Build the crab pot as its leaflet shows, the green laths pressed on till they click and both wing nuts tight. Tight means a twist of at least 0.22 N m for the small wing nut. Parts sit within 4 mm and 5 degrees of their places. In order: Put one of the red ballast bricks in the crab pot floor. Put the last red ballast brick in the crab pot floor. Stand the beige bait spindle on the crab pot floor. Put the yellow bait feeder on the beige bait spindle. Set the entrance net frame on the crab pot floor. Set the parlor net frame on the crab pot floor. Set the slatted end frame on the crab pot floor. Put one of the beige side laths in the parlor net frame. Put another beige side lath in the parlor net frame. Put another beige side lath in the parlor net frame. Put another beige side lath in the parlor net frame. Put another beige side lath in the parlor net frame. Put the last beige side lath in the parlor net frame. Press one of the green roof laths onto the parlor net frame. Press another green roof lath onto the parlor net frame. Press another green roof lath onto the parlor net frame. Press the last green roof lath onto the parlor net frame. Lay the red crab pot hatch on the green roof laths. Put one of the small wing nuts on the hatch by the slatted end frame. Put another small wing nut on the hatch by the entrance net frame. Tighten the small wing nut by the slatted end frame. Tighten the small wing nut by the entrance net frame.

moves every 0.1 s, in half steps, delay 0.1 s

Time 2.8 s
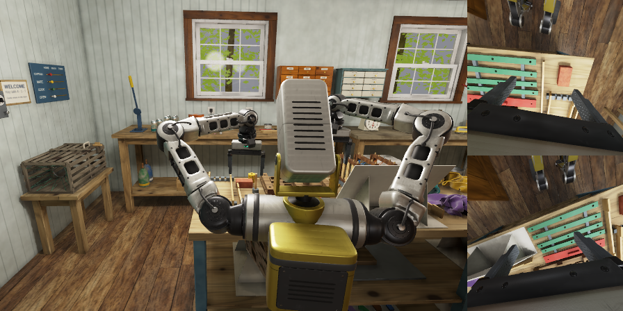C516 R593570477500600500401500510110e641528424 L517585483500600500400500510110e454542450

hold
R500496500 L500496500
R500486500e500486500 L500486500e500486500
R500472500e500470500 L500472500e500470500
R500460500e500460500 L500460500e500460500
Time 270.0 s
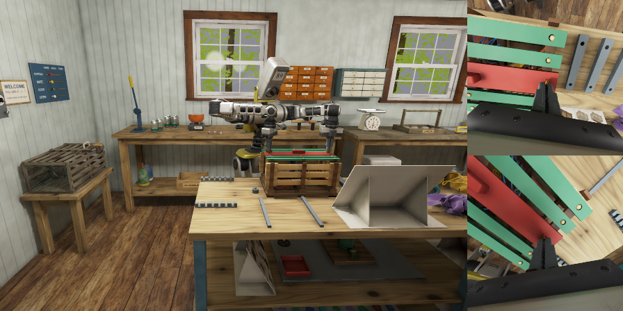C516 R553589584500600501439501420003e482534596 L635589587500600500600500493003e660539655

R501500496499610501500
R500500494500610500500e502486504
R500500494500610500500
R500500494500610500500
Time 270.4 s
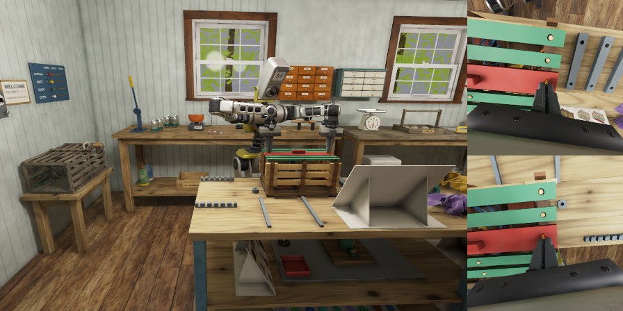C516 R553589584501600500400501491003e482531597 L635589587500600500600500492003e660539655

R498502496500610500500
R498502496501610501500e504484504
R498502496501610501500
R500502494500610500500 L501502499
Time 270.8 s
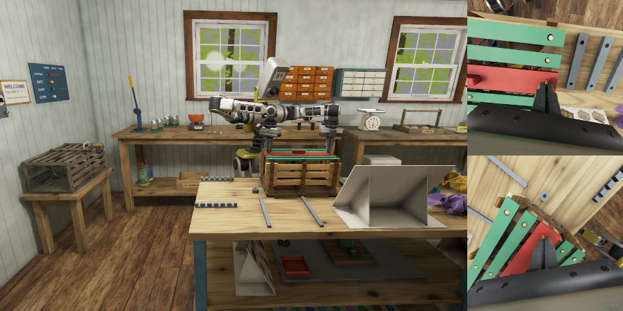C516 R553589584500600500427500568003e482529598 L635589587500600500600500492003e660539655

R498500496500608500500
R498500496499574501500
R500500497499528501500
hold
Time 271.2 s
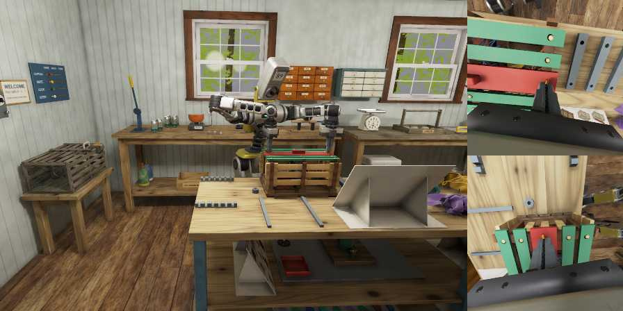C516 R553589584500600500481500598003e482527598 L635589587500600500600500493003e660539655

hold
R500500497500500500540 L501502499501500499540
R500500497500500500540 L501502499501500499540
R499500499500500500535 L499502499500500500540
L497500500500500500510
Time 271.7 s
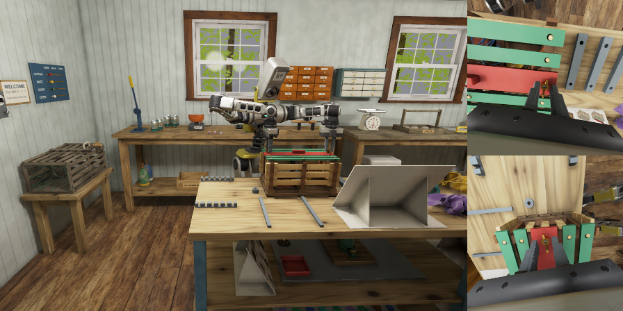C516 R553589583501600500482500598043e482527598 L636589587500600500600500493043e660540655

R500500500499482501500 L500498500500482500500
R500500500499438501500 L500498500500438500500e499490501
R500502500500402500500 L500500500500402500500
R500502500500390500500e498512496 L500500500500390500500
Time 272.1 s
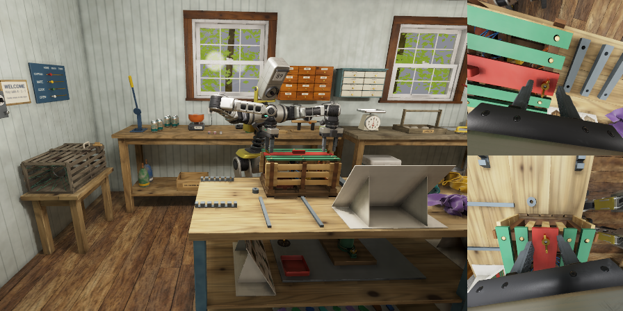C516 R553589583500600500453500588046e482528598 L635589587500600500597500524046e659538655

R499500499500388500500 L499500499500388500500
R500500500500386500500 L499500499500386500500
R500500500500386500500e500510497 L500500500500386500500
R500500500500388500500 L500500500500388500500
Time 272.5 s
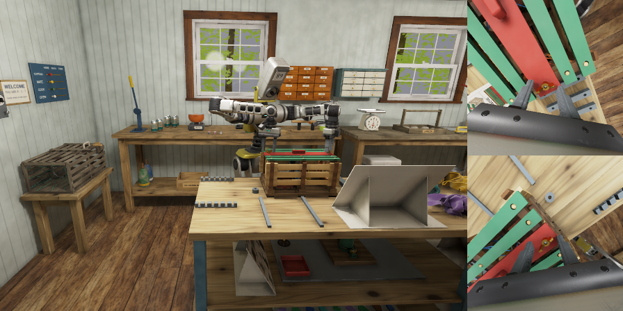C516 R553589583500600500405500532046e482531597 L635589587500600500555500584046e659537655

R500500500500388500500 L500500500500388500500
R500500500500388500500 L500500500500388500500
R500500500500388500500e501506499 L500500500500388500500e499486501
R500500500500386500500 L500500500500386500500
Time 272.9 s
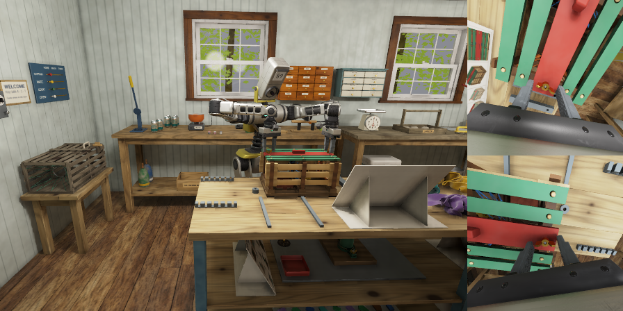C516 R553589583500600500414500449046e482533596 L635589587500600500473500596046e659536655

R500500500500386500500 L500500500500386500500
R500500500500388500500 L500502500500388500500
R501500499500388500500e501506499 L500500500500388500500
R500502500500388500500 L500498500500388500500
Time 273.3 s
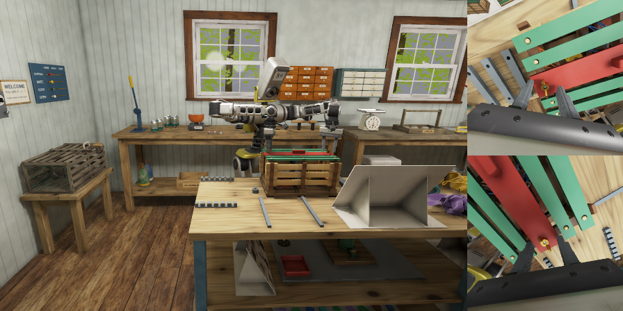C516 R553589583500600500482500402046e482535596 L635589587500600500409500542046e658534655

R500500500500388500500 L500498500500388500500
R500500500500386500500 L500500500500388500500e496484502
R500500500500386500500 L500502500500386500500
R500500500500388500500e501506499 L500500500500386500500
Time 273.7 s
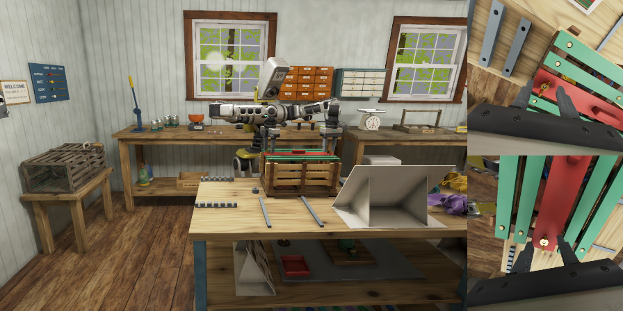C516 R553589583500600500571500430046e482538595 L635589587500600500414499449046e658531656

R500500500500388500500 L500500500500388500500
R500500500500388500500 L500500500500388500500
R500500500500388500500e501506499 L500500500500388500500
R500500500500386500500 L500500500500388500500
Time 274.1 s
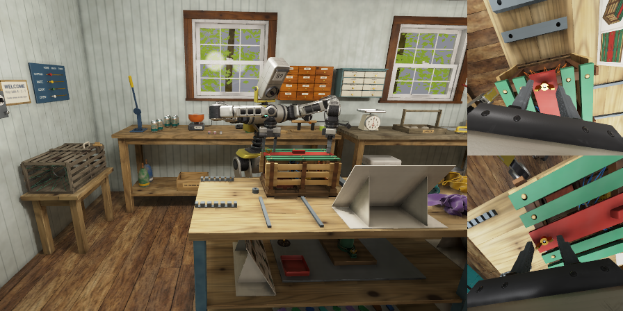C516 R553589583500600500600500497046e482539595 L635589587500600499472499404046e657529656

R500500500500386500500 L500500500500386500500
R500500500501388501500e501504499 L500500500500386500500
R500500500500406500500 L500500500501406501500
R500500500500448500500 L500498500500450500500
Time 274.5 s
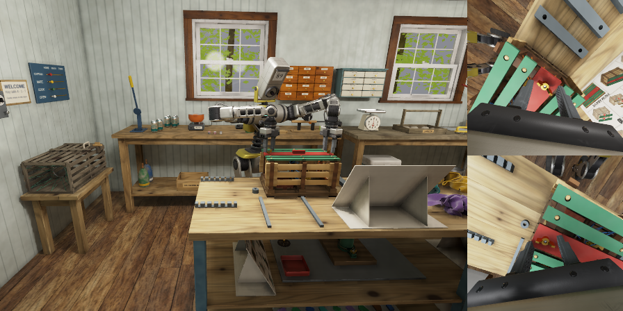C516 R553589583500600500568500574046e482540595 L635589587500600499555499416046e656526656

R500500500500486500460 L500498500500486500460
R500500500500500500460 L500500500500498500460
R500500500500500500465 L500502500500500500469
hold
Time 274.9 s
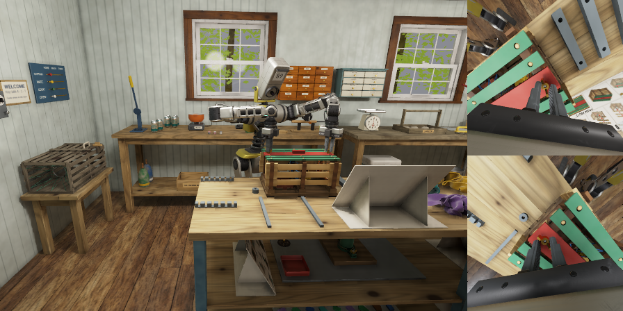C516 R553589583500600500549499587005e482541595 L635589587500600500572500431003e655526656

R499500499499518501500 L501500499500518500500
R499500499499562501500 L501500499500562500500
R499500499500598500500 L501502499500598500500e503508500
R499502499500612500500e497488503 L501502499500612500500
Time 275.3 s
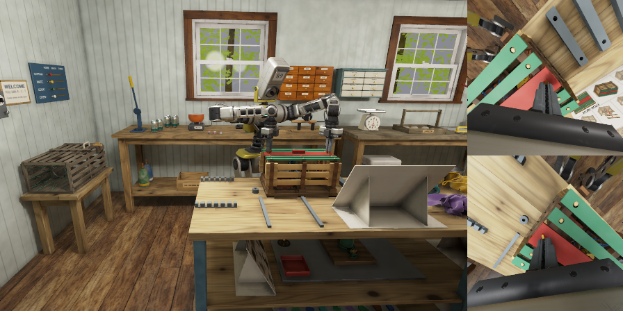C516 R553589583500600500566500575003e482541595 L635589587500600500556500417003e656526656

R500502500500614500500 L501502499500614500500
R500502500500612500500 L501502499500614500500
R500502500500612500500 L501502499499612499500
R500502500500612500500e500488503 L499502499499612499500
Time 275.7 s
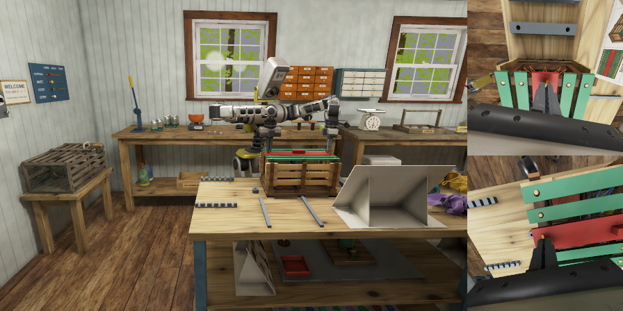C516 R553589583500600501600500500003e482539595 L635589587500600500474500403003e657529656

R501502499499612501500 L499502499500614500500
R501502499497614500500 L501502499500614500500
R501502499499614499500 L501502499500612500500
R500502497500612500500 L501502499500612500500
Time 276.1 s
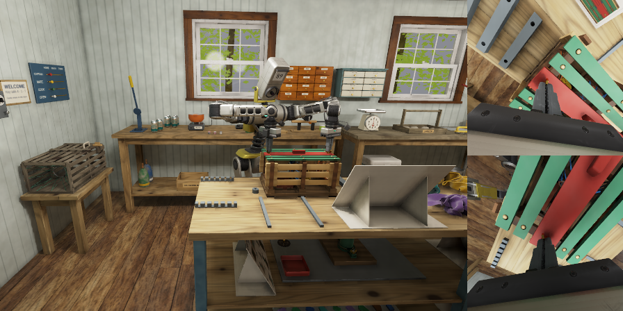C516 R553589583500600500556500417003e481537596 L635589587500600500406500466003e658533656

R501502499500612500500e500486503 L501502499500614500500e501502501
R500502497500614500500 L501502499500614500500
R501502496500614500500 L500502497500612500500
R501502496499614501500 L501502499500612500500
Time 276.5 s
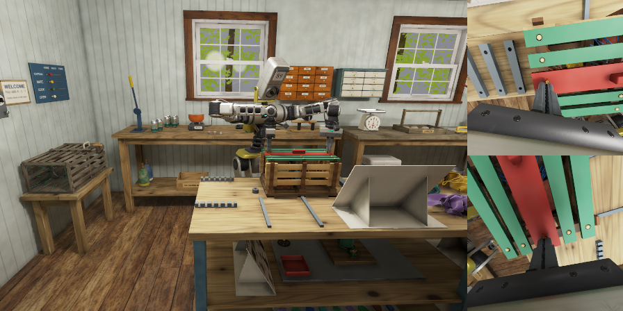C516 R552589584500600501475501403003e481535596 L635589587500600500413500549003e658534656

R501502496499612501500 L501502499500614500500
R500502494499612501500e503486503 L500502500500614500500
R500502494499614501500 L500502500500612500500
R500502494499614501500 L500502500501612499500
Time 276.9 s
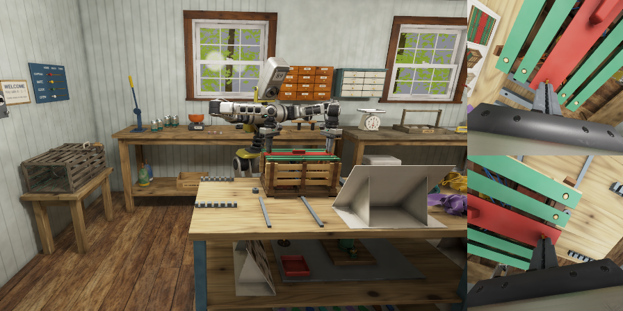C516 R553589584500600500416500446003e482533596 L635589587500600500470500596003e659536655

R498502493500614500500e504484504 L500502500501614499500
R498502493500614500500 L501502499501614499500
R500502494500612500500 L501502499501612499500
R500502494500612500500 L501502499501612499500
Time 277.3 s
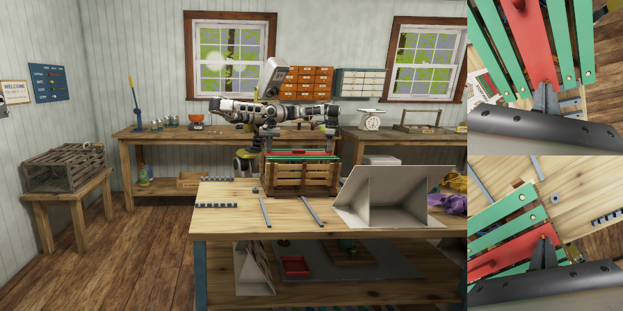C516 R553589584500600500404500529003e482530597 L635589587500600500553500585003e659538655

R500502494500614500500 L501502499500614500500
R500502494501614501500 L501502499500614500500e500500500
R498502496501596501500 L500502500500594500500
R498502496499552501500 L500502500500550500500
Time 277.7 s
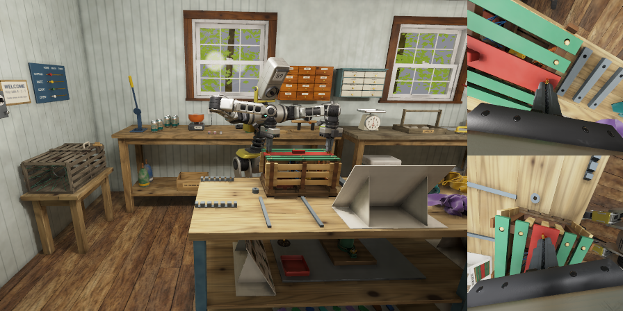C516 R553589584500600500459500591003e482528598 L635589587500600500599500515003e659539655

L501502499501516499500
hold
hold
R498502496499500501540 L501502499500500500540
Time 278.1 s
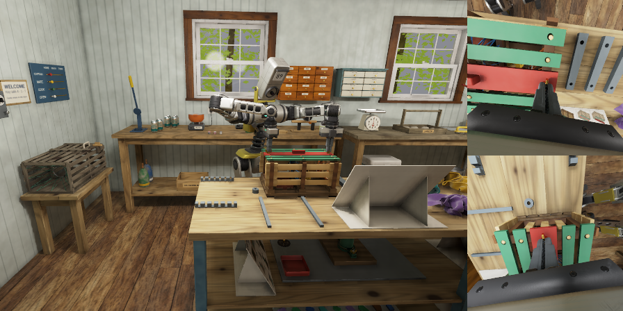C516 R553589584500600500481500598003e482527598 L635589587500600500600500492003e659539655

R498502496499500501540 L500502500500500500540
R498502496500498500540 L500500500500500500528
R500500500500498500510
R500498500500482500500 L500498500500482500500
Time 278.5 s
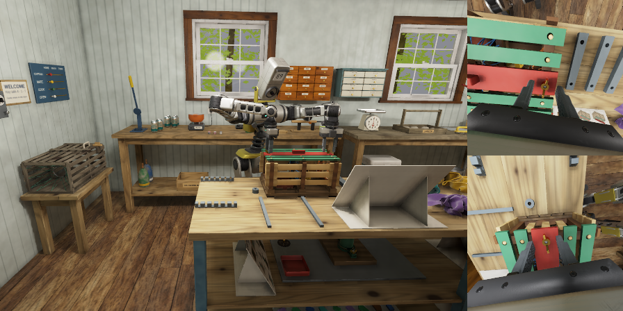C516 R553589583500600500481500598045e482528598 L635589587500600500600500492045e659539655

R500500500500438500500e501500499 L500500500500438500500
R500500500500402500500 L499500499500402500500
R500500500500390500500 L499500499500388500500
R500500500500388500500 L500502500500386500500
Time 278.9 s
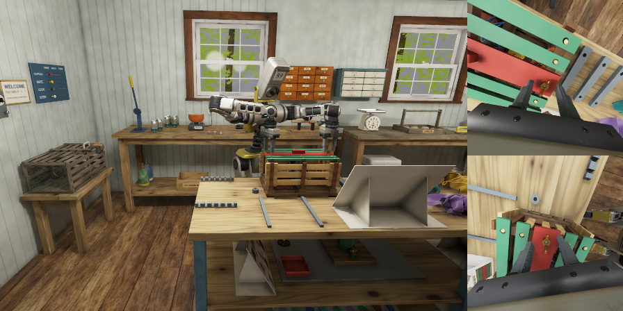C516 R553589583500600500443500582046e482528598 L635589587500600500594500533046e659538655

R500500500500386500500 L500500500500388500500
R500500500500386500500e499506499 L500500500500388500500
R500500500500388500500 L500500500500388500500
R501500499499388499500 L500500500500388500500e499488504
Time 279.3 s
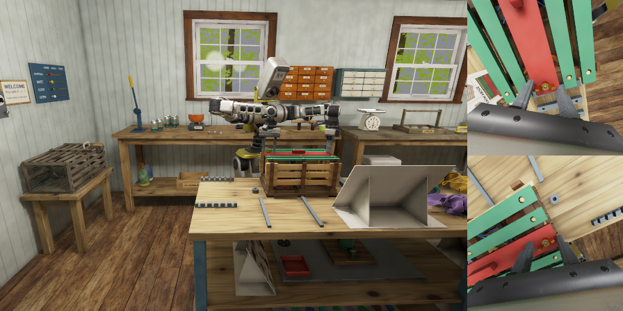C516 R552589583500600500401500510046e482531597 L635589587500600500536500593046e659537655

R501500499499388499500 L500500500500386500500
R500500500500388500500 L500498500500386500500
R500500500500386500500 L500500500500388500500
R500500500500386500500e499506499 L500500500500388500500
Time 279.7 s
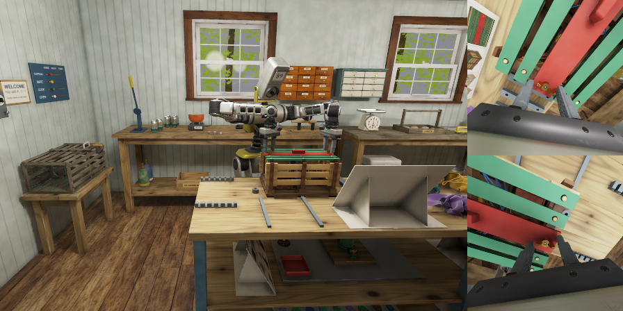C516 R553589583500600500435500424046e482535596 L635589587500600500443500582046e659535655

R500500500500388500500 L500500500500388500500
R500500500500388500500 L500500500500388500500
R499502499500388500500 L500500500500388500500e497486503
R500500500500388500500 L500500500500388500500
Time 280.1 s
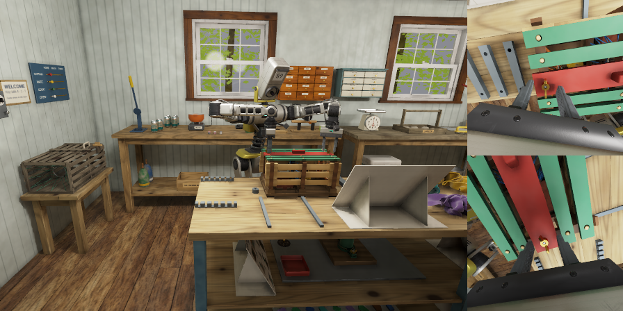C516 R553589583500600500505500400046e482536596 L635589587500600500402499522046e658534655

R499500501500388500500e500502500 L499500501500386500500
R500500500500386500500 L500500500500386500500
R500500500500386500500 L500498500500388500500
R500500500500388500500 L500500500501388499500
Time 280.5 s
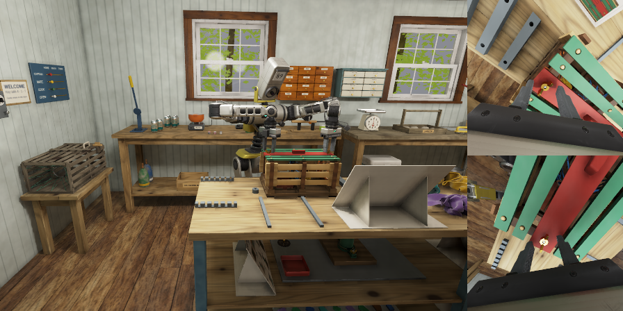C516 R553589583500600500579500438046e481537595 L635589587499600500420499440046e658531656

R500500500500388500500 L500502500501388499500
R500500500500388500500e501502499 L500500500500388500500e493482502
R500500500500388500500 L500498500500386500500
R500500500500386500500 L500500500500386500500
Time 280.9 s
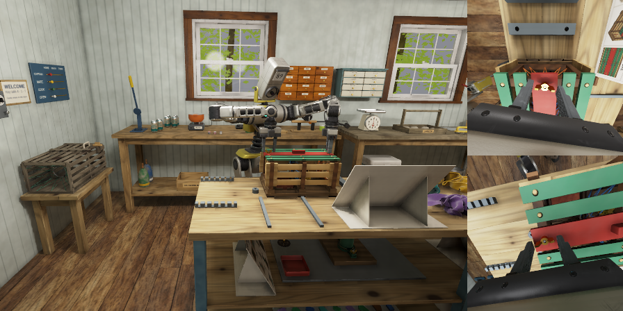C516 R553589583500600500598500519046e481539595 L635589587500600500492500400046e657529656

R500502500500386500500 L500500500500388500500
R500500500500406500500 L500500500500406500500
R500500500499450501500 L500500500500450500500
R500500500499486501460 L500500500500486500460
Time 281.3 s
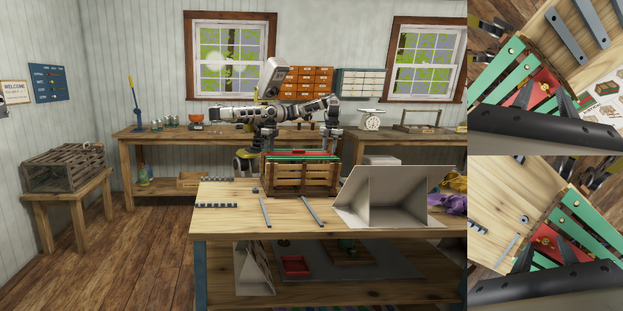C516 R553589583500600500554500584046e482541595 L635589587500600500567500426046e655526656

R500500500500498500460 L500500500500498500460
R500500500500500500460 L500500500500500500460
R497500497500502500487
hold
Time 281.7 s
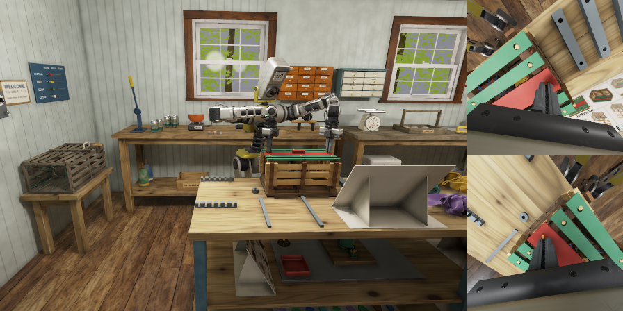C516 R553589583500600500548500588003e482542594 L635589587500600500572500430003e655526656

hold
R499500499500518500500e501490501 L501500499500518500500
R499500499500562500500 L501500499500562500500
R499500499499598501500 L501500499500598500500
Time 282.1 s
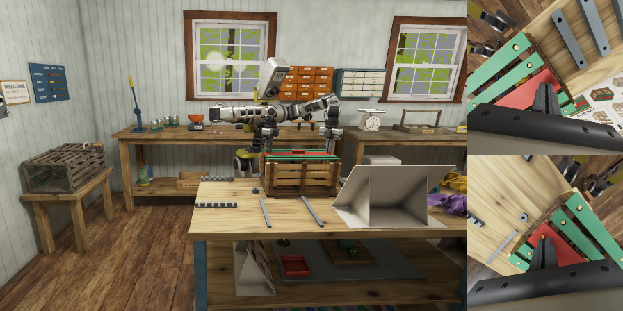C516 R553589583500600500553500585003e482541595 L635589587500600500568500426003e655526656

R499500499500612500500 L500500500500612500500
R499500499500614500500e497488503 L500500500500614500500
R500500500500614500500 L500500500500612500500
R500500500500612500500 L500500500500612500500
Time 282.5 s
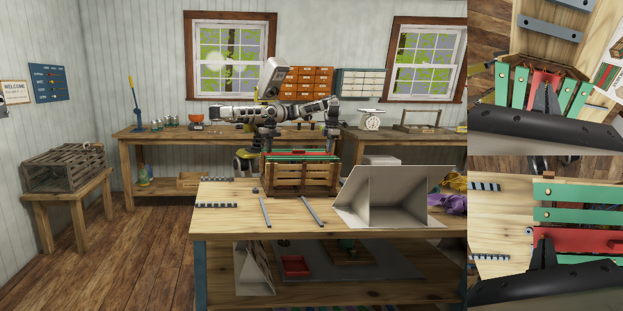C516 R552589583500600500598500522003e481539595 L635589587500600500495500400003e657529656

R500500500500612500500 L500500500500614500500
R501500499500614500500 L500500500500614500500e503508500
R501500499500614500500 L500500500500612500500
R501500499499612499500e500488503 L500500500500612500500
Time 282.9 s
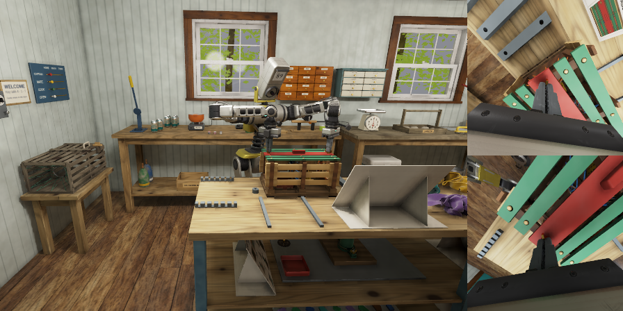C516 R552589583500600501580501440003e482538595 L635589587500600500421500439003e658532656

R501500499499612499500 L500500500500612500500
R503500497499614499500 L500500500500614500500
R503500497500614500500e500488503 L500500500500614500500
R501502496500614500500 L501500501500612500500
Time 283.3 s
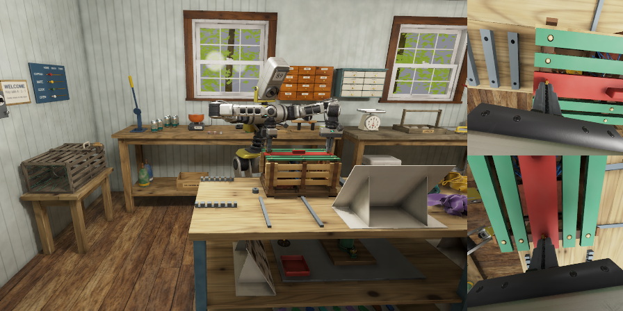C516 R552589584500600501507500400003e481536596 L635589587500600500402500520003e658534656

R501502496497614500500 L501500501500612500500
R501502493497614500500 L500500500501614499500e499500499
R501502493499612501500 L500500500501614499500
R500502492499612501500e503486503 L501500499501612499500
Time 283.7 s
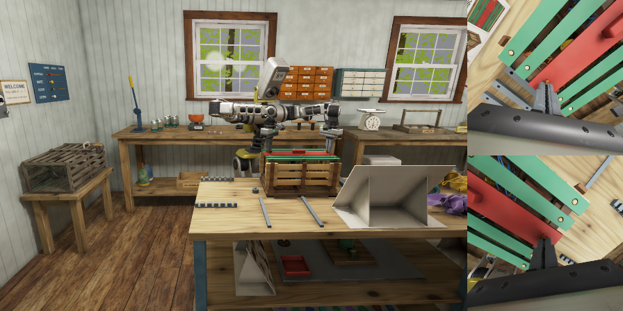C516 R553589584500600500429501429003e481534596 L635589587500600499451500587003e659536656

R500502492499614501500 L503500500501612499500
R500502492499614501500 L503500500501612499500
R498502493499614501500 L501500499501612499500
R498502493500614500500e502486504 L501500499500614497500
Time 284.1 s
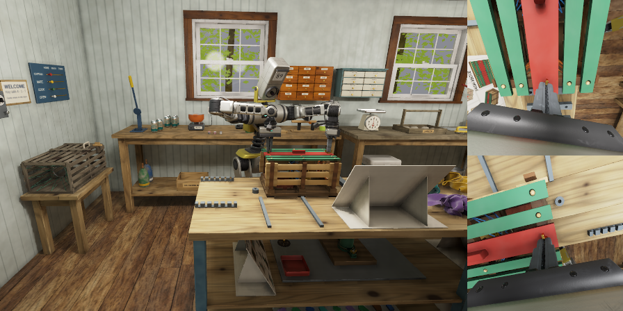C516 R553589584500600500400500507003e482531597 L635589587499600500534500594003e659537655

R498502493499614501500 L501500499499614499500
R498502493499614501500 L501500499500612500500
R497502494499614501500 L501500499499612499500
R497502494499596501500 L501500499499596499500
